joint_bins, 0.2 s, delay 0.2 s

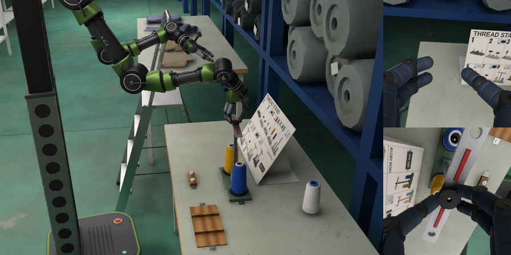R joints 21 24 79 22 -69 144, 643 -393 1053, -1 0 -100, -97 -23 1, 20, tips 0 -18 144, 12 19 146, -12 19 146. L joints 0 12 98 54 -73 57, 696 113 1164, 80 -18 -57, -22 -98 0, 36, tips 0 27 146, 12 -26 146, -12 -26 147. Torso joints 830. Base. Camera 44 -1885 1802, 24 87 -44, 96 -27 -2

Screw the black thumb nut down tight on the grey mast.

128 128 128 127 129 129 11 128 127 129 128 128 128 128 129 129 128 128 128 128 128 128 72 128 128 128 128 128 128 128 128 128 128 128 128 128
